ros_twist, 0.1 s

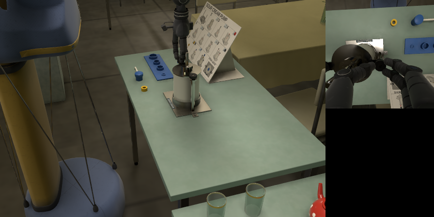R 597 -84 186, -1 0 -100, -3 100 1, 18, tips 0 -22 176, 15 20 178, -15 17 177. Base. Camera 336 -1520 876, 10 83 -55, 99 -14 -3

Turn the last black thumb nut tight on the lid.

twist: {linear: {x: -0.005, y: 0.002, z: -0.002}, angular: {x: 0.01, y: 0.02, z: -1.85}}
gripper: {position: 0.004}
thumb: {thumb_x: 0.000, thumb_y: 0.000, thumb_z: 0.000}
index: {index_x: 0.000, index_y: -0.008, index_z: -0.009}
middle: {middle_x: 0.000, middle_y: 0.000, middle_z: 0.000}
cmd_vel: {linear: {x: 0.000, y: 0.000}, angular: {z: 0.00}}
